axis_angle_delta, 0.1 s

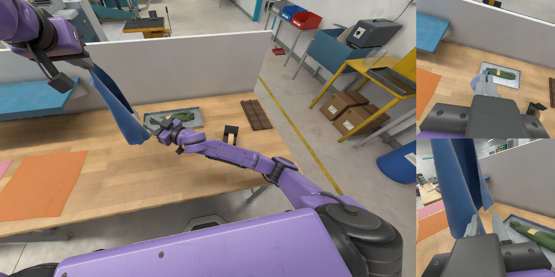R 513 146 216, 64 77 -9, 77 -64 0, 28. L 533 234 445, 70 7 -71, 9 -100 0, 3. Base. Head -10 55. Camera 121 -12 623, 56 -10 -82, -17 -98 0

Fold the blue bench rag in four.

right position: 1.7 2.0 -0.2; rotation: -0.87 -0.39 -0.31 0.2
left position: 0.0 0.0 0.0; gripper: 0.5
base: 0.0 0.0 0.0
